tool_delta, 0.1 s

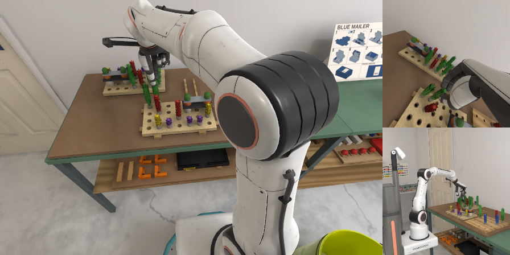R -156 430 632, 0 100 -1, -10 1 99, 17, tips 21 47 176, 34 85 178, 9 85 178, -14 60 80, -31 60 72. Base. Camera 629, 0 76 65, 100 0 0

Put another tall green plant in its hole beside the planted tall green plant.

R498503507500500500485t501508497i499495498m500495498r500500500l501500500 B500500500
